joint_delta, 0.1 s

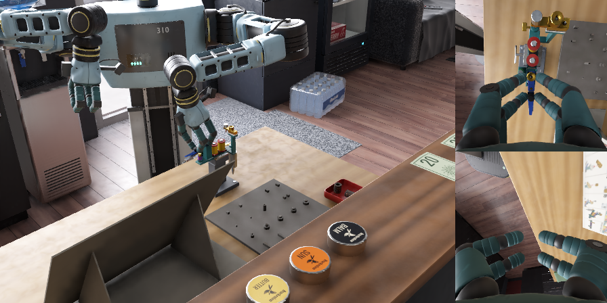R joints 117 41 -96 108 -75 104 -130, 429 -173 1120, 5 -20 -98, 96 26 0, 18, tips 19 -17 109, 19 17 109, -19 17 109, -19 -17 109. L joints 97 31 -98 110 -80 96 116, 376 105 981, -15 19 -97, 79 62 0, 12, tips 19 14 131, 19 -14 131, -19 -13 131, -19 13 131. Torso joints 713. Base. Camera 1593 21 1639, -86 11 -49, 14 99 -3

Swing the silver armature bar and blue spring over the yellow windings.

Rt500500500i500500500m500500500r500500500 L500500500500500500500501t500498499i500501499m500501500r500497500
